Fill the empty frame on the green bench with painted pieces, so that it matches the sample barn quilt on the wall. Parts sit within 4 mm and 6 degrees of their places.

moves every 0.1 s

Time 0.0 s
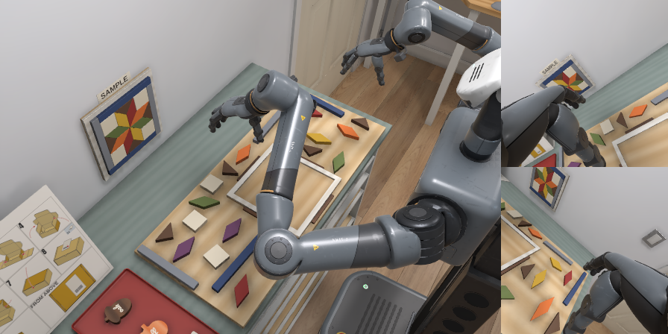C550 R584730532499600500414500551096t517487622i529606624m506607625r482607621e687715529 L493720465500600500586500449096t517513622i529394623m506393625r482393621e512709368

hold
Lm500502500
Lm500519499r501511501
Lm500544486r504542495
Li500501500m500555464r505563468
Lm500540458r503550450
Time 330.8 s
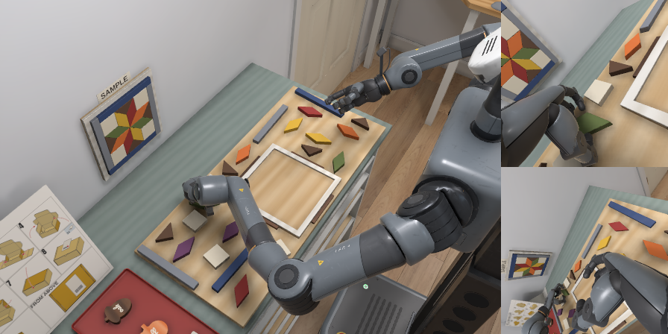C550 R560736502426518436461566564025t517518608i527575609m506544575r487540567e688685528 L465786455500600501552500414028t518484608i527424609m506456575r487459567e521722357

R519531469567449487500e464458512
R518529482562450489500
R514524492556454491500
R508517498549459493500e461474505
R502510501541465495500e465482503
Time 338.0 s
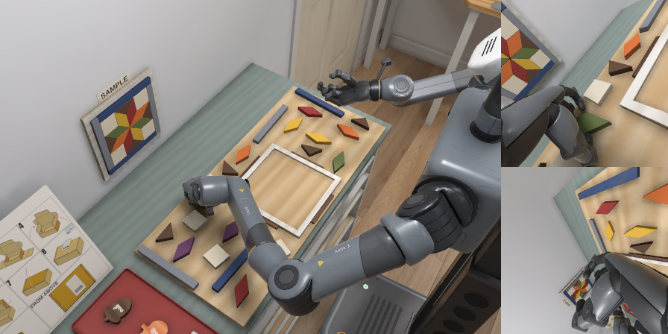C550 R553728522410457492456586527025t517518608i527575609m506544575r487540567e692713522 L465786455500600501551500414028t518484608i527424609m506456575r487459567e521722357

R505495460555471486500
R508508457558468484500
R512519457560465483500
R515528462559462482500e479454512
R518533471558462482500e474459511
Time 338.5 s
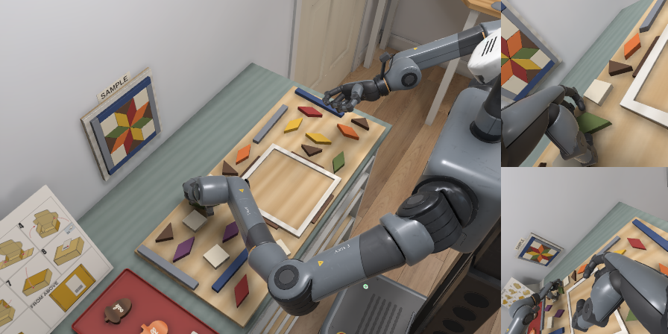C550 R559736499436532430444543571025t517518608i527575609m506544575r487540567e686685529 L465786454500600501552500414028t518484608i527424609m506456575r487459567e521722357

R519532480555462484500e469460510
R518529489551463486500e464463508
R514523495546466488500e463469506
R508516499541470491500e464475504
R503510500535474494500e467482503
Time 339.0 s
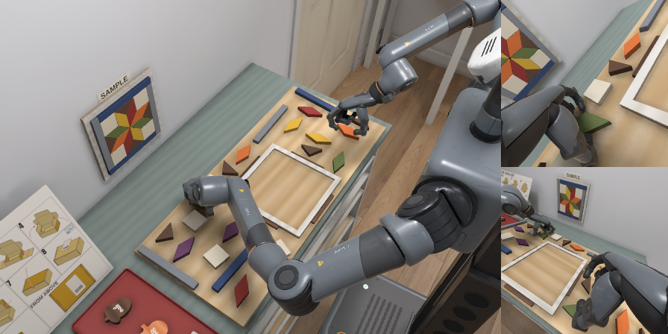C550 R569751494486592463412506548025t517518608i527575609m506544575r487540567e669668533 L465786454500600501552500414028t518484608i527424609m506456575r487459567e521722357

R501506500527478496500e472487501
R499502500520484497500e478491501
R498501500514489498500
R499501499507494499500
hold
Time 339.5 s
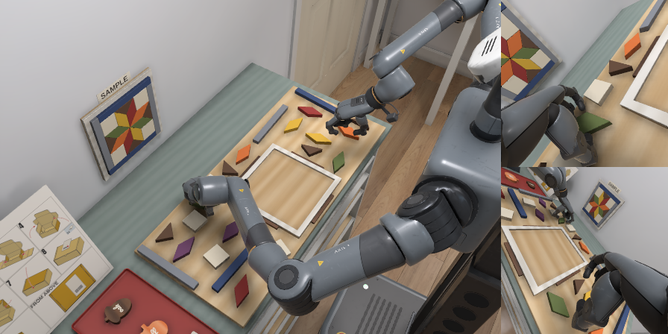C550 R569754495499600501402499518025t517518608i527575609m506544575r487540567e658663534 L465786454500600501552500414028t518484608i527424609m506456575r487459567e521722357

hold
R500506500
R500515500e485495499
R500526500e472490498
R499533501e462490497
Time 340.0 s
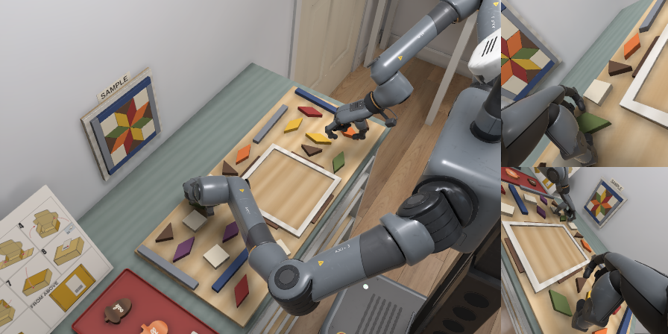C550 R569760495499600501402499518025t517518608i527575609m506544575r487540567e651661534 L465786455500600501552500414028t518484608i527424609m506456575r487459567e521722357

R500533500e462496497
R500529500e470504499
R500519499500501501500e481507501
R501510499
R501504500
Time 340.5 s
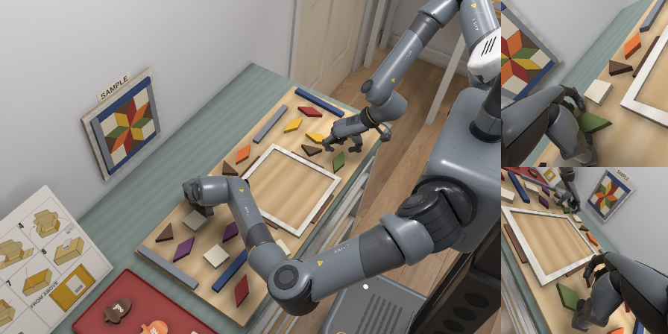C550 R569773495499600501402498518025t517518608i527575609m506544575r487540567e638662533 L465786454500600501552500414028t518484608i527424609m506456575r487459567e521722357

hold
hold
hold
hold
R500493500
R500485500
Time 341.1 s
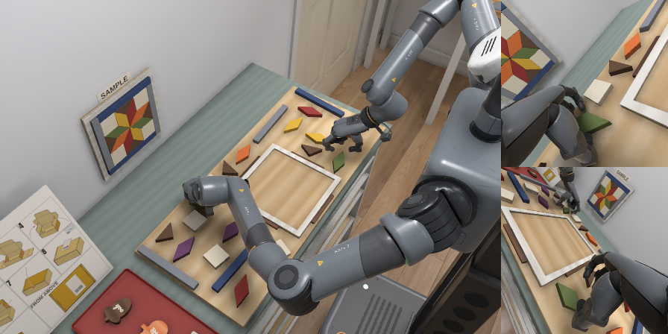C550 R568773495498600501402498518025t517518608i527575609m506544575r487540567e638661533 L465786455500600501552500414028t518484608i527424609m506456575r487459567e521722357

R500475501
R501468501
R500467500
R500472499
R500481500
